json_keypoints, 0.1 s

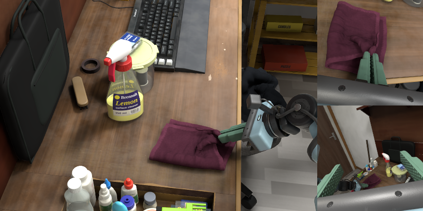R 409 -59 506, 16 98 -7, 99 -16 -2, 110. L 324 347 37, 71 29 -64, 37 -93 -1, 3. Camera -31 969 852, 47 -52 -71, -74 -67 0
{"right": {"points": [389.8, -176.8, 514.9, 344.5, -48.3, 507.8, 472.8, -69.0, 504.6]}, "left": {"points": [238.6, 312.0, 113.8, 327.9, 336.0, 36.4, 319.3, 357.7, 36.7]}}

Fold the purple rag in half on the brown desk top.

{"right": {"points": [389.8, -176.8, 515.0, 344.4, -48.3, 507.9, 472.7, -68.9, 504.7]}, "left": {"points": [233.4, 321.9, 113.3, 322.2, 347.2, 35.9, 314.9, 365.9, 36.2]}}
